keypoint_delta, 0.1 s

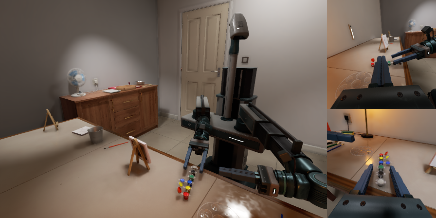R 108 394 517, -37 30 -88, -92 0 38, 50. L 182 335 420, -92 5 38, 38 0 93, 0. Camera 1176, 0 29 96, 100 2 0

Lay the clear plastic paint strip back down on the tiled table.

R514491532498479494498479494 L500500500502500504499500495
